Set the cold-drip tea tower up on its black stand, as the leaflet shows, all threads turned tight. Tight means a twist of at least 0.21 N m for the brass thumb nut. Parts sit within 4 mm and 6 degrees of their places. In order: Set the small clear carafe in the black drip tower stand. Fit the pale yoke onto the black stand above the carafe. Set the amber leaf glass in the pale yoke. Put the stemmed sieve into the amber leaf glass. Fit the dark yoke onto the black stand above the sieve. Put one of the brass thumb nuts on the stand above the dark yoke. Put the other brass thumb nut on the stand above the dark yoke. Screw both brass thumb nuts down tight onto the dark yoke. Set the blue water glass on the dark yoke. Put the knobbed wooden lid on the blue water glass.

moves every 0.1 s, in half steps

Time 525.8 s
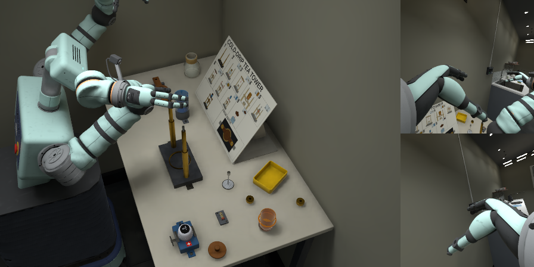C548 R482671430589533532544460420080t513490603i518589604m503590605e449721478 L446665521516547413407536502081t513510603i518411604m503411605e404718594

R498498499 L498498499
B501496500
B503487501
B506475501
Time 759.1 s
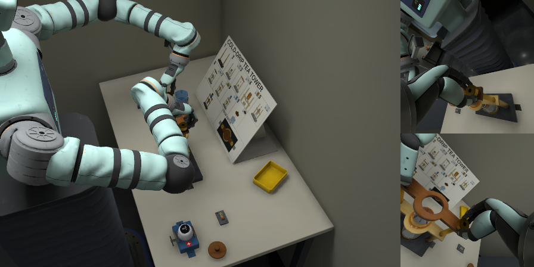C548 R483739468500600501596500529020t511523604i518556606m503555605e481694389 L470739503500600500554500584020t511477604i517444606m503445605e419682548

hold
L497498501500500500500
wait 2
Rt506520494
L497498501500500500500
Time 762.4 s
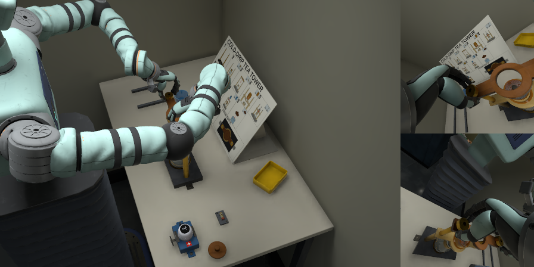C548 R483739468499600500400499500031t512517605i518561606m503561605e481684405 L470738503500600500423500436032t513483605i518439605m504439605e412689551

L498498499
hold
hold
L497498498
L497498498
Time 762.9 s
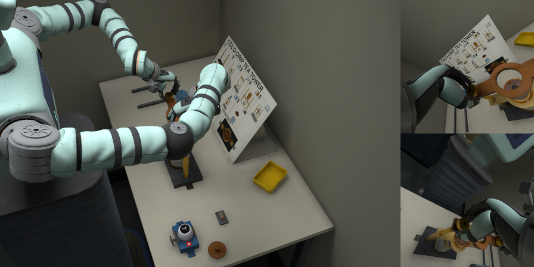C548 R483739468499600500400499500031t512517605i518561606m503561605e481684405 L470739503499600500423500436032t513483605i518439605m504439605e412689551

hold
hold
Rt500506500i500494500m501496501 Lt500495500i500504500m499504500
R498498499501502498500 L498498499500502500500
R498498499501504498500t500506500i500494500m501495500 L498498499500504500500t500495500i500504500
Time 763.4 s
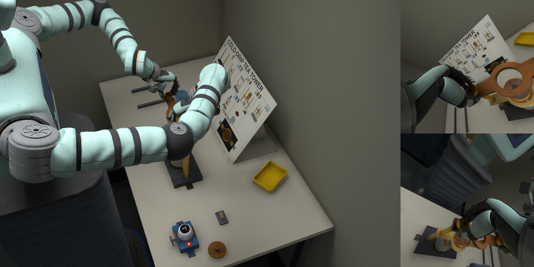C548 R483739468500600500400500501024t512521605i518558606m503558606e481684404 L470739504499600500423500436026t513480605i518441605m503441605e412689551

R498496496500506500500i500499500m500494500 L499496497500504500500t500501500i500504500m500504500
R498496496500508500500t500502499i500496499m500498499 L499496497500508500500t500501500i500499500m500504501
R498498499500514500500t501509498i500492498m500497499 L499496497500516500500m500504501
R498498499500530500500t502515496i499489497m500496498 L497498498500532500500m500505500
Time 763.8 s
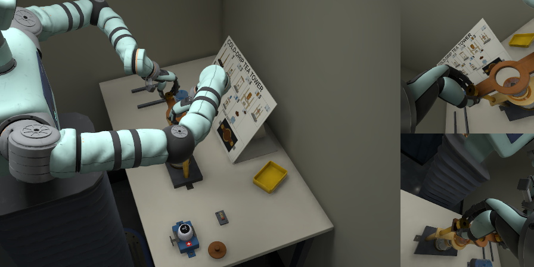C548 R483739468500600500401500511022t512522605i519557606m504556606e482685402 L470739504499600500417499445025t513481605i518441605m503445606e410689552

R499496497500550500500t502515496m500496498 L497498498500550500500t500495499i499504499m500501499
R498496496500574500500t502516495i499488497m500495498 L497498498500572500500t501490498i499507499m501502499
R497496498500592500500e512504415 L496498495497590501500m501501499
R497496498502596501500t502517495i499487496m500495498 L495496497497598501500t500491498i500508499m501503499
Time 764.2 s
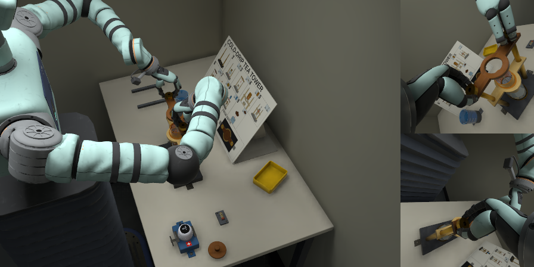C548 R483739468500600499418501557020t512523605i518557606m503555605e484686388 L470739504499600500401499490021t513478604i517442605m503445605e400685559

R497496498503596499500t503519494i499486496m500494498 L495498497497598501500t501489497i500509498m500504498
R497496498503596499500t503520493 L495498497499596502500t501489497i500511497m500506498
R498496499502594501500i499486495 L495496497498594499500t502487496i500512496m500507497
R498496499502594501500 L497496498497594501500t502486496i500514496m501508497
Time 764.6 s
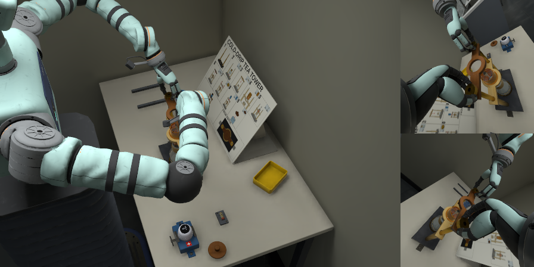C548 R483739468500600499485501599020t512523604i519556606m503555605e486682375 L470739504499600501424499565020t512476604i518442605m503444605e397676562

R496496500500594500500 L496496500499594502500t503485495
R496496500500594500500 L494496498497596501500
R497496501501596498500 L494496498497596501500
R497496501501598498500 L494496498499596502500i499514496
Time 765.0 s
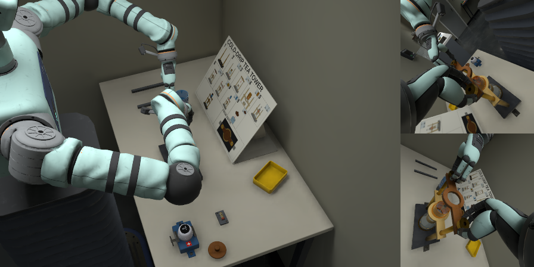C548 R483739468499600500553500585020t512523604i519556605m503555605e485684375 L471739504500600500485500599020t513476604i518442605m503444605e404679559

R499496502501598498500 L491496499499598502500
R499496502500596500500 L493496500499598502500
R499494502498590499500 L493496500501590503500
R499494502498556496500 L493496500502556501500
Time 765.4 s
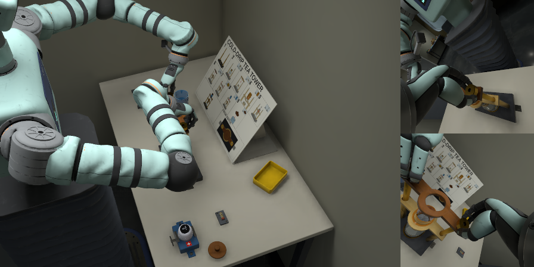C548 R483739468499600501594500534020t512523604i519556605m503555605e483690387 L471739504500600500549501587020t511477604i518443605m503445605e417681549

R499494502498520496500 L493496503502522501500
R497494501498504499500
hold
L497496501500500500500t505483495i499512496
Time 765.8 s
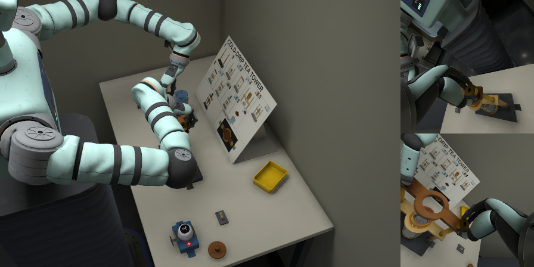C548 R483739468500600501595500530020t512523604i519556605m503555605e483690389 L471739503500600500553500585020t511477604i518443605m503445605e419681548

hold
L494496501
hold
Rt505521493 L497498501500500500500
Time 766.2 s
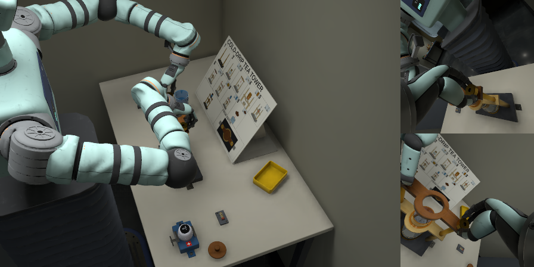C548 R483739468500600500595500531020t511523604i519555605m503555605e483690390 L471739503500600499553501585020t512477604i517443605m504445605e419681548

hold
hold
hold
L497498501500500500500
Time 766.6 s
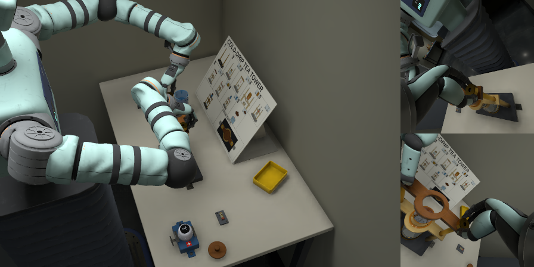C548 R483739468500600500595500531020t512523604i519556605m503555605e483690390 L471739503500600499553501585020t513477604i517443605m504446605e419682548

hold
hold
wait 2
R499496502500496500500t503512497i499492498m501497499 L494496501502496501500t502491498i500507498m500503499
R499496502500490500500t500501500i500499500m500499500 L491494504503490502500t500499500i500501500m500501500
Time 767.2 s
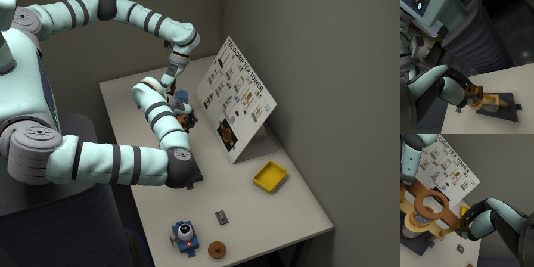C548 R483739468500600500595500532020t512522604i519555605m503555605e483690389 L471739503500600499552501585021t513477604i517443605m503446605e419682548

R497494501500472500500t500499500i500501500m500501500 L492494505503472502500t500501500i500499500m500499500
R496496500500452500500t500499500i500502500m500502500 L493496503502452501500t501501500i500498500m500499500
R496498500500428500500t500499500i500503500m500503500 L494498501500428500500t502502500i500498500m500499500
R497498498500410500500t499499500i500503500m500503500 L496496500500410500500t501502500i500497500m500499499
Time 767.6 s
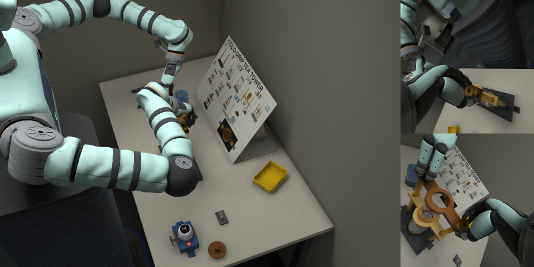C548 R483739469500600500583500556024t513520605i519557605m503556605e484689382 L470739504499600501528499596025t512479604i518441605m503442606e412682553

R498496496500404500500t499497500i500504500m500504500 L496496500500402500500t500503500m500499499
R498498496500402500500i500502500 L497498498500402500500t500502500e442478534
R500498496502400501500t500498500 L499498497500402500500i500501500m501500499
R502498497502402501500i499500500 L499498497501402498500m501501499
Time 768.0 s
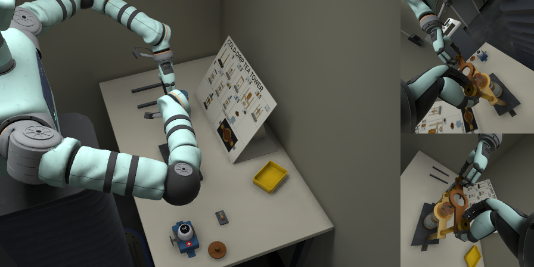C548 R482739468500600499516501599031t512517605i519561605m503560605e486682373 L470739504498600501449498586030t513482604i518439605m503440605e400677561

R503496499502404501500t501500500 L497498498501402498500
R500496500501404503500 L496496495498404499500
R498496499502402501500 L498496496499402497500m500501500
R498496499502400501500 L501496498501400498500
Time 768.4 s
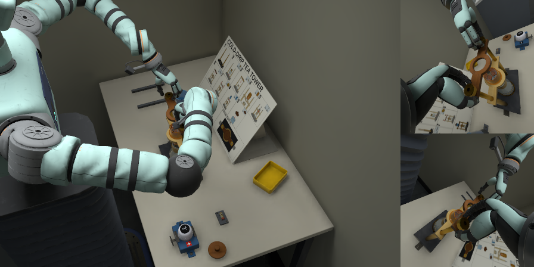C548 R483739468500600500446500584031t513517605i518561605m503561605e486683379 L470739503498600501405498530030t513482604i518439605m504440605e397678562

R498496499500402500500 L501496498501400498500m499502500
R497496501500402500500 L501496498501402498500i499501500
R498498499500402500500 L501496498503402499500i500501500
R498498499499408497500 L499496497503408499500m500499500
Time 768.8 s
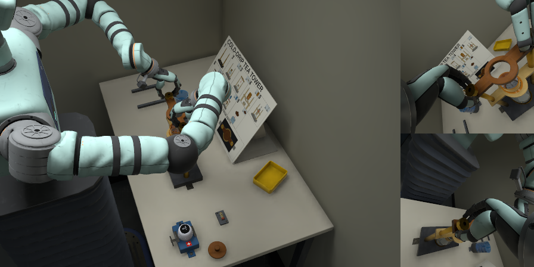C548 R483739468499600501403499526031t513517605i518561605m503561605e483684397 L470739504499600499410498457028t513482604i517440605m503441605e407686555

R497496498499442497500 L499496497504444498500i500499500m500498500
L498496496503480499500i500499500
Lt500501500
L498496496502500501500
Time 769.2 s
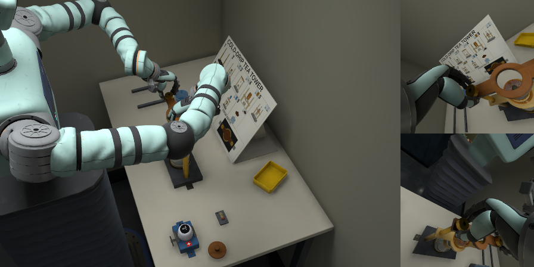C548 R483739468500600501400500500031t513517605i518561605m503561605e482683404 L470739503500600500424500436030t513482604i517439605m503440605e412688551

R499498497 L498498499
hold
Rt500504500i500497500m501497500 Lt500498500i500503500m500502500
Rt500506500i500495500m501495500 Lt500495500i500505500m500504500
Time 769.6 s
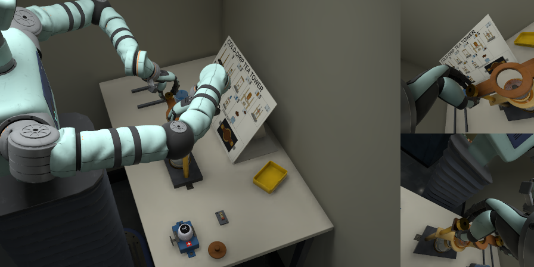C548 R483739468500600500400500500030t513518605i518560605m503560605e482683404 L470739504499600500423500436030t513482604i517440605m503440605e412688551

R497496498500502500500t500506500i500495500m500495500 L498496496500502500500i500505500
Rt500506500i500499500m500495500 L498496496500504500500t500496500i500505500m500504500
R499498497500504500500t500504499i500497499m500499499 L498498499500506500500t500501500i500501500m500504501
R499498497500510500500t501511497i499493498m500497499 L498498499500508500500m500504500
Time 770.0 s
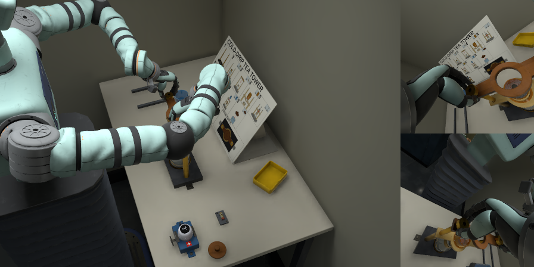C548 R483739468500600500400500502023t513522605i518558606m503557606e482683404 L470739504499600500422500438024t513480605i517443606m503444605e412688552

R498498496500516500500t501517494i499488496m500495497 L498496496500514500500m500502500
R498496496500530500500t502519493i499487496m500493497 L498496496500532500500t500492499i500507499m500501499
R497496498500550500500t501512497i499491498m500496499 L497498498500550500500t501486497i500511497m500503498
R497496498500574500500t502513497i499490498m500496499e512504432 L495498497500572500500
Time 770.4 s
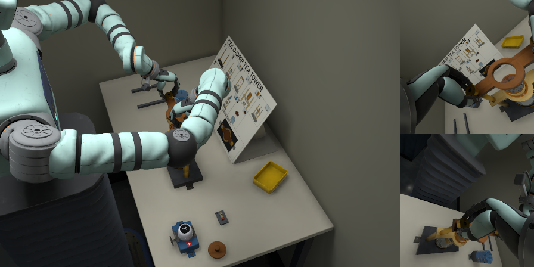C548 R483739468500600500403500526020t512523604i518557605m503556605e483684397 L470739504499600500410499457022t513479604i518444606m503445605e407687555

R497496498500592500500t501512497i499491498 L495498497499592502500t501487497i500511497m501504499
R497496498501596498500t502514496 L495498497497598501500t501486496i499512496
R497498498503594499500t502516495i499489497m501496498 L494498498497596501500t501485496i499514496m501506498
R498496499502594501500t503517494i499488496m501495498 L494498498499594502500t502483495i499515495m500507497
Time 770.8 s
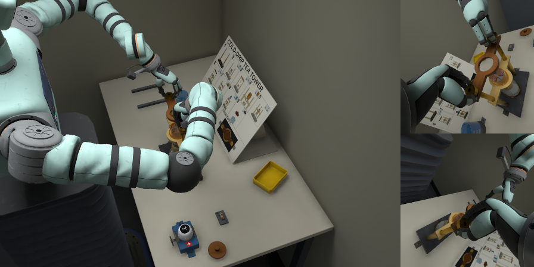C548 R483739468501600499443501582021t512523604i518557605m503556605e486683380 L470739504499600501403498526021t512477604i517443606m504444605e397679561

R498496499502596501500t503518494 L494498498497594501500t502484495i500516495
R498496499502594501500 L496498500497594501500
R496496500500592500500 L494496501497594501500
R497496501500594500500 L494496501499594502500
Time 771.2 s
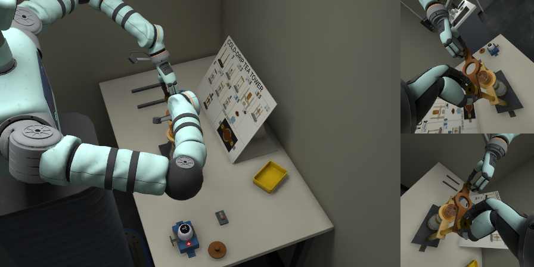C548 R483739468499600499509501600020t509524604i518556605m504557605e486678374 L470739504499600501444499583020t513476604i518442606m503445605e400675561

R500496500501596498500 L494496498499596502500
R502496501501598498500t509517495m500493498 L494496498499596502500
R499496502501598498500 L494496498499596502500
R497496501501596498500t513517495 L493496500499596502500t496486496
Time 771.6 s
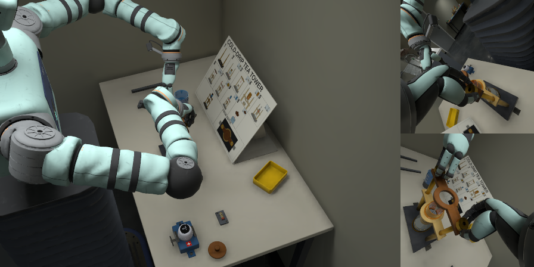C548 R484739468499600500573500569017t506525603i518556605m504554604e485685380 L471739504500600500511500599019t518476604i518443606m502446605e410680555

R492494505500590500500e495510575 L493496500499590502500
R491494506498556499500t515517495i499488497m499500500 L493496503500558500500t491485495
R491494511498520499500t509516495i500487496m500497499
Lt488485495i499512496
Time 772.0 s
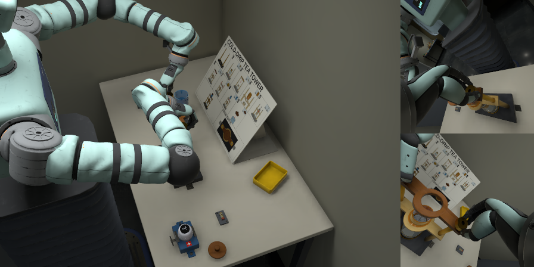C548 R483739467500600501595500533015t505526603i517556605m503552604e484686389 L470739503500600500551500586017t521475604i518446605m502446604e419681549

R495496508
R496498502500500500500 Lt487485495
hold
Lt486485495
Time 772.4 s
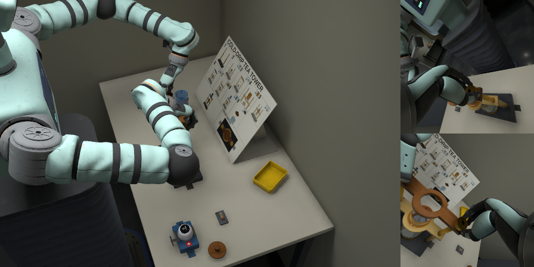C548 R484739467500600502595499532013t504527603i518556605m504551604e484686389 L470739504500600500551500586017t521475604i518445605m502446604e419681549

R497496505
R497498501500500500500
Lm502508498
hold
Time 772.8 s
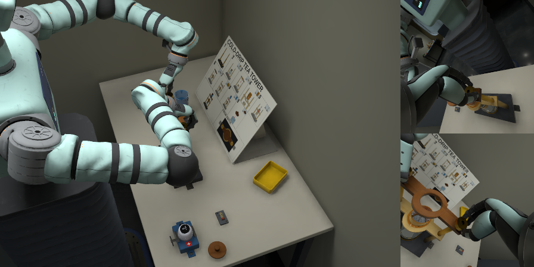C548 R484739467501600502595498532013t504527603i519556605m504551604e484686388 L469739504500600500551500586017t518474604i518446605m503444605e419681549

hold
R498498503t510515496m500498500 Lt492488496i499510497
R496496507499494502500t505507499i499494499m500499500 L501496498500496500500t495494498i499505498m500505498
R494496510496484502500t500500499i500501500m500501500 L503496499500486500500t499500500i500499500m499500500
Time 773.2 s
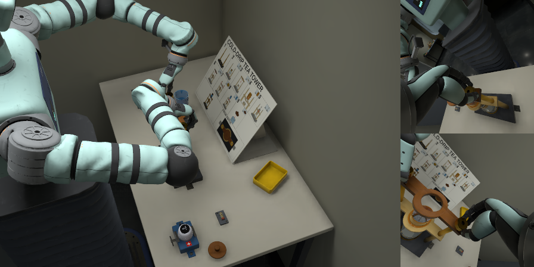C548 R484739467501600501594499535015t504526603i518556605m503551604e484686388 L469739504500600500549500587018t518475604i518446605m503444606e418681549

R495496508496464502500t500499500 L503496499502466501500t500501500m500499500
R494496506499444502500t501499500i500501500m500502500 L501498498502442501500t499501500i500499500m500498500
R494498506500434500500t501499500i500502500m500502500 L498498499500418500500t498502500i500499500m500498500
R494498501500430500500t502498500i500503500m500502500 L497498501500400500500t498503500i500498500m500497500
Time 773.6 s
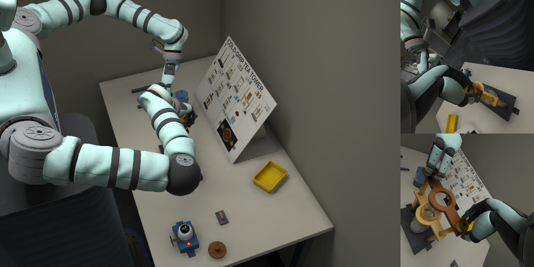C548 R483739468500600500572500570022t503522603i518558605m503555604e485685381 L470739504499600501502499600023t518477604i519442606m503441606e411681555

R496496500500428500500t506494501i500505500m501507500 L497498501501392498500t497506500i499495500m500496500e436476540
R497498498500428500500t509493501i500503500m501508500 L497498501501390498500t497505500i499495499m500496499
R499498497499432502500t510493501m501507500 L498496499501396498500t497504500i498496499m500498499
R500498496499434502500t505498501m500503501 L498496496498402499500t497502500
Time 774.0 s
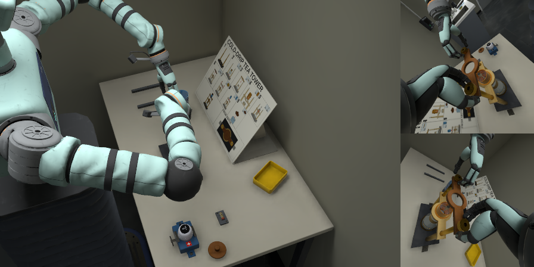C548 R483739468500600499527501596034t512515604i518562605m504563605e486680374 L470739504498600502430498571033t514482604i518436605m503437605e399674561

R502498497502434501500i499500500 L497496493498402499500m500501500e478526505
R501498498502434501500m499499500 L499498494500400500500i500501500
R499496497500432500500 L501496498501394498500
R499496497501430498500m500499500 L501496498502392497500
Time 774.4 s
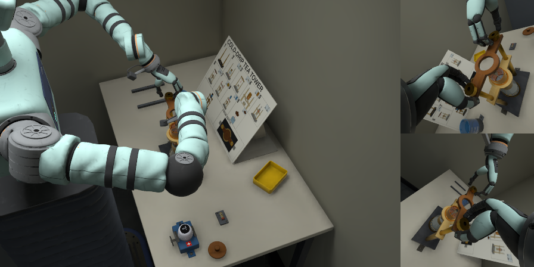C548 R483739468500600500477500597033t513516605i517562605m503562605e487677375 L470739504498600500400498503033t513483604i517437605m503438605e398681561

R498496499501446498500 L503494499503418495500
R497498498500474500500 L501496498502462497500i501501500
hold
R497496498500500500500
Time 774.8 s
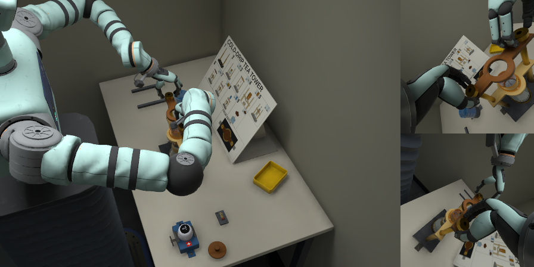C548 R483739468500600500459500591033t513516605i517562605m504562605e486679377 L470739504500600500403500476033t513483604i518438605m503438605e403685558

hold
hold
R498498499t500504500i500497500m500497500 Lt500497500i500502500m500503500
Rt500506500i500495500m500495500 Lt500496500i500504500m500505500
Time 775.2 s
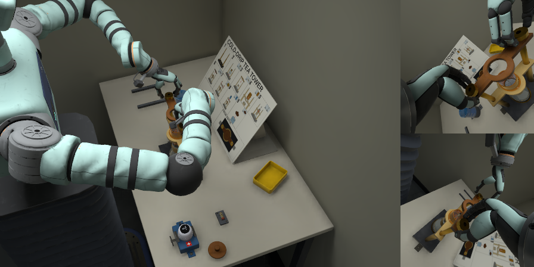C548 R483739468500600500460500591030t513518605i517561605m504561605e486679377 L470739504500600500403500476030t513482604i518439605m503439605e403685558

Rt500506500i500495500m500495500 Lt500496500
Rt500506500i500495500m500495500 Lt500496500i500503500m500505500
Rt500501500i500499500m500495500 Lt500497500i500503500m500505500
Rm500497500 Lt500501500i500498500m500505500
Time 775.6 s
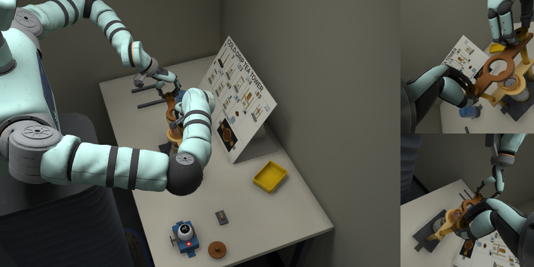C548 R483739468500600500460500591023t513521605i517558606m504556606e486679377 L470739504500600500403500476023t513479604i518441605m503445605e403685558

Rt501518495i500488497m500495498 Lm500502500
Rt503532487i499479493m500491496 Lt501484496i499509498m501504498
Lt503470488i499519494m501509495
Rt504531487i499480492m500490496 Lt502475491i499516496m501508496
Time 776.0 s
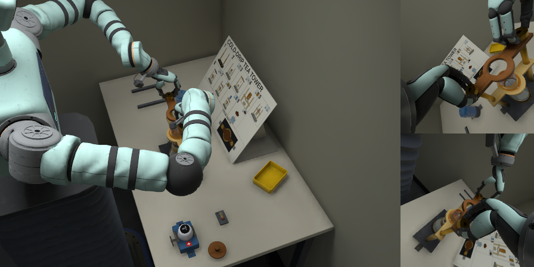C548 R483739468500600500460500591019t512523604i517556605m503555605e486679377 L470739504500600500403500476020t513476604i518443605m503446605e403685558

R500496500500504500500t505533484i500477491m501488495 L498496499500502500500t502475490i499516495m500509496
R500496500500514500500t505537481i499475489m501487494 L499496497500512500500t503474489i499518494m500510496
R498496499500524500500t506540478i497473488m501486494e503482495 L499496497500526500500t503473489
R497496501500538500500i492477489m501485493 L498496499500538500500t503470487i500520493m501510496
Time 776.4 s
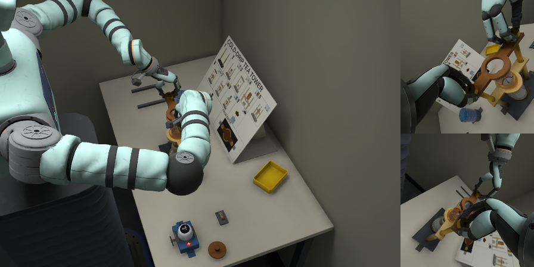C548 R483739468500600500469500595017t511524604i523553605m503555605e487677376 L470739504499600500401499486019t514476604i517442605m502447604e401684559

R497496501500548500500 L498496499500546500500t503467484i500522491m501511495
R500496500501550498500t511540478 L498496499500550500500t501469485i500522492
R502496501501546498500 L499496497498548499500t499469484i499523491
R504496500500528500500t516540477m500483492 L499496494498528499500t498466482i498526489m502511495
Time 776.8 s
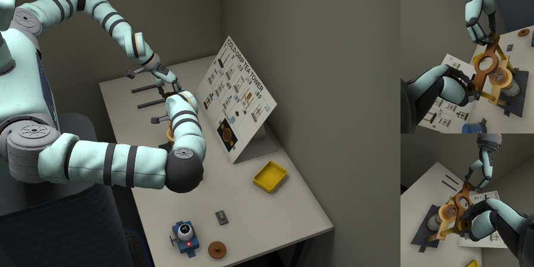C548 R482739468500600500505500600017t504524604i521551604m505557605e487673375 L470739504500600500403500522017t520474603i519442605m502448604e397681561

L499494494500510500500t496466482
R506496499500504500500
Rt519540477 Lt495467482i492522490m502512494
hold
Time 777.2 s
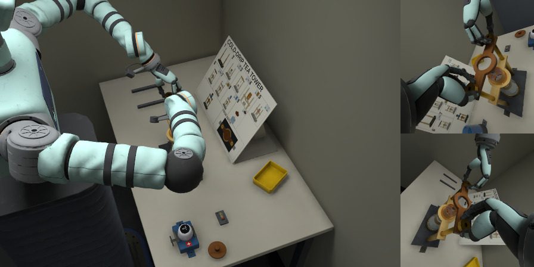C548 R482739468499600500507500600017t505524604i521551605m506557605e487673375 L470739504500600500403500524013t519473603i528448603m502447605e397680562

R503496499501504498500t520540476i495478489m498482492 L500496496500504500500
R503496499501516498500 L500496496500516500500i489518492m503515493
R503496499500528500500 L500494496499528502500
R504496500500534500500t520541475i496477488m502483492 L500494496499532502500t495468482i489519491
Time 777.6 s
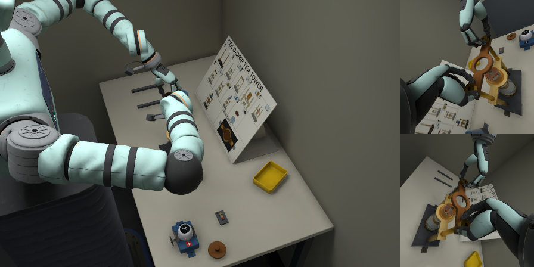C548 R481739469499600500519500598005t522534601i520548604m501556605e487675375 L470739504499600500407500537014t519472603i526446604m501446605e396679562

R507496500500532500500t511539476 L500496496500530500500i490522490m503514494
R508496491500520500500t494517490i498480489m502485494 L502496494502520501500
Rt491505500 Lt496471484i491528487m503515492
Rt492502502i500484492
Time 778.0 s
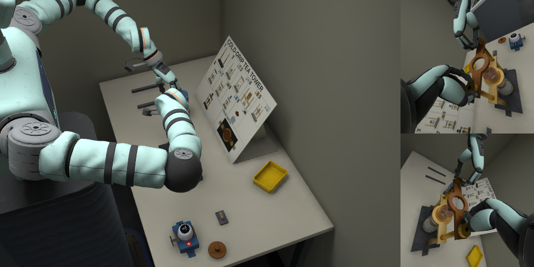C548 R481739471499600501530500595000t525556590i516544602m503550604e487677375 L470739505499600500412500547015t517472603i524441605m502447605e397677562

R509494482499502497500t492503500
Ri500483491
Rt492505497i500481490m501486494
R501498491500500500500t492506497m501485494 L501496491500500500500
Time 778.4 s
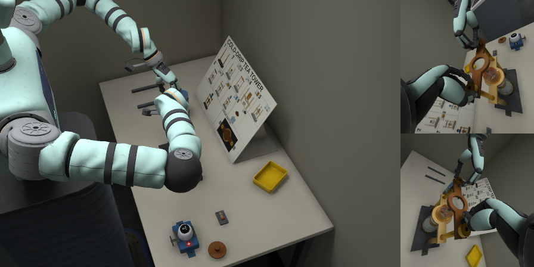C548 R481739471499600500531500595000t525556591i517543603m504550604e487677375 L470739505499600500411499547015t517472603i523441605m502447605e397677562

Rt493505497i499481489 Lt495470484i494530486m503513493
Ri499483489
R501496487t494505497i498484489
Rm499487493 Lt495468483i498529487m502512494
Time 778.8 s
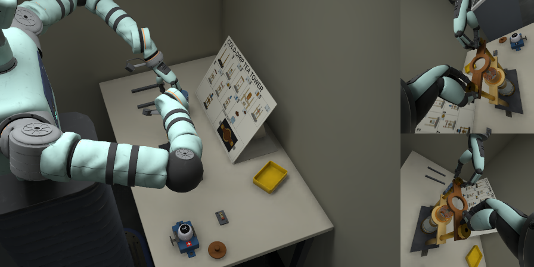C548 R482739471499600501530500595000t528556591i518540601m505548604e487677376 L470739505499600500411499546017t517474603i517441605m503449604e397677562

Rt492500501i496489492m499489495
Rt491494505i496495495m500491496 Li501528488
Rt489488509i495501499m502494498
R497496493500500500500t488483511i495506501m501496499 L498496492500500500500t494467482
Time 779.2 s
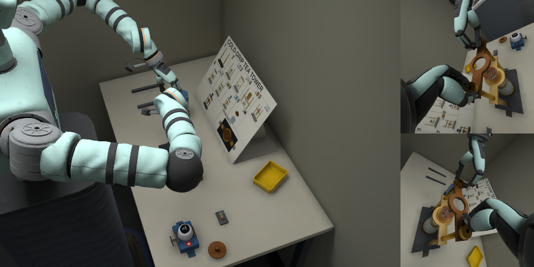C548 R481739471499600501530500595000t524551595i515541600m503548605e487677376 L470739505499600500411500546017t517474603i515441605m503448604e397677562

R505496492t492477511i499509502m500499499
hold
Rt494483506m500498499
Ri499507502 Lt493467482
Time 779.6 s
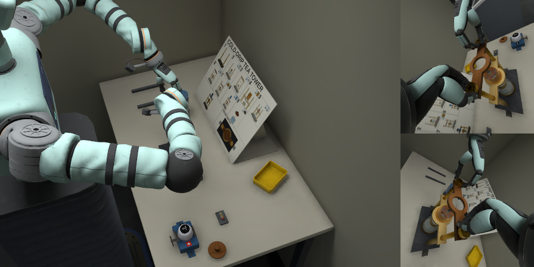C548 R481739471499600501530500595002t521534604i514549602m503550605e487677376 L470739505499600500411499545017t516474603i515441605m503449604e397677562

Rt496495501i500502501
Rt495497500i501500501
Rt494498500
R499496494t494499500i501499501 L499496494500500500500
Ri501498501 Lt501468484i502531487m501513495
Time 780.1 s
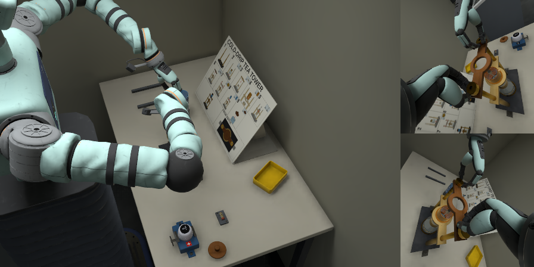C548 R481739471499600501530500595003t520533603i515549603m503549605e487677377 L471740505500600499411500545000t501459597i515445604m504452603e397677562

Ri501498501 Lt514479489i502526489
Rt493500500 Lt513485493m500512495
Ri501499500 Lt512487493i501523489m500515493
Ri501499500 Li501524489m499516492
